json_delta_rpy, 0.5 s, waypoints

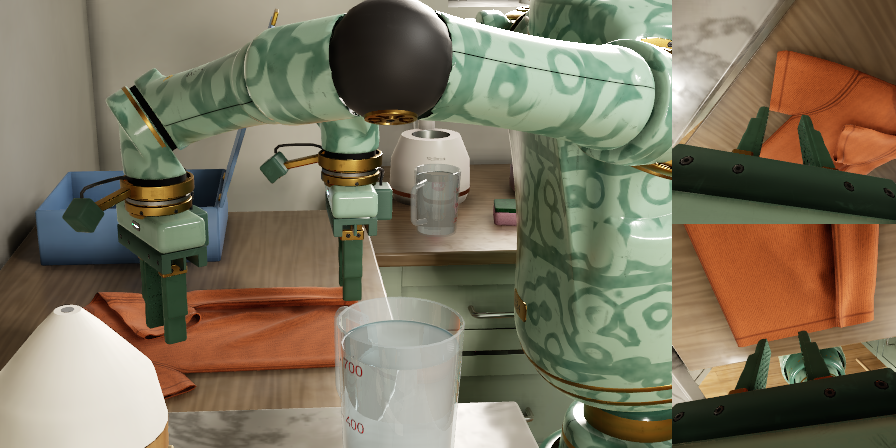R 372 75 66, 0 0 -100, 4 -100 0, 34. L 565 194 74, 0 0 -100, 51 -86 0, 36. Base. Camera 432 1084 460, -4 -95 -31, -100 4 0

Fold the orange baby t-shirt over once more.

{"right": {"position": {"x": 0.5, "y": 0.2, "z": -0.3}}, "left": {"position": {"x": 0.6, "y": 0.1, "z": -0.5}}, "base": {"forward": 0.5, "left": 0.6, "turn_left": 1.0}}
